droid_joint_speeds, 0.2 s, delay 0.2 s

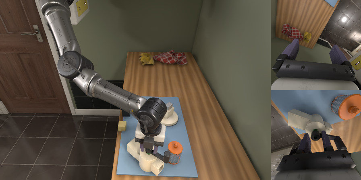R joints 30 51 -7 46 47 -84 72, 457 -699 135, 0 0 -100, 98 -19 0, 35. L joints 94 16 -66 92 -82 106 5, 495 1 560, -2 -15 -99, -96 -28 7, 94. Torso joints 545. Camera 412 -1063 679, -1 79 -61, 100 2 0

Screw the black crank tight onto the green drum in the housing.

[0.02, 0.08, -0.22, 0.00, 0.20, 0.07, -1.97, 0.63, 0.00, 0.00, 0.00, 0.00, 0.00, 0.00, 0.00, 0.00, 0.000]
